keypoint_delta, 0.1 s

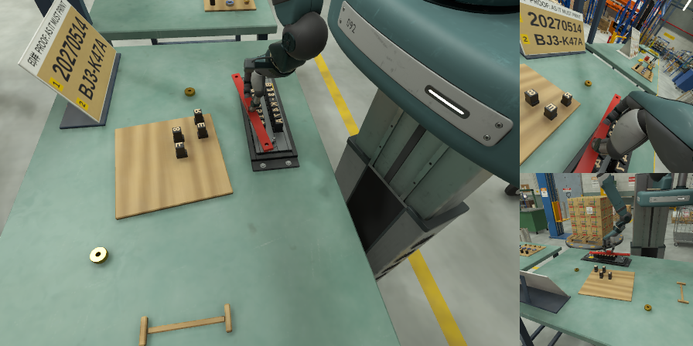R -6 453 552, -20 97 -12, -32 6 95, 16, tips 15 25 124, 15 67 125, 7 44 63. Base. Camera 555, 3 80 60, 100 -4 0

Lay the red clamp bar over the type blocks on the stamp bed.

R525500531493502521506500494t501514497i502486496m500500501
